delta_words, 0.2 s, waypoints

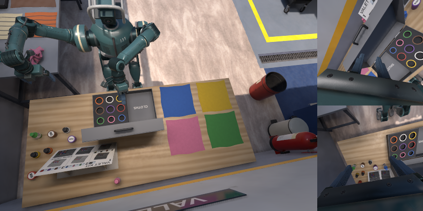R -561 855 409, 0 100 0, 98 0 18, 110. L -118 857 310, 7 82 -57, -48 53 70, 34. Base. Camera 1287, 9 94 32, 99 -10 0

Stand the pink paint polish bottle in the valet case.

R right 0 L right 8 down 12 near 32 tipnear 5 cw 6 tipright 2 B500500500
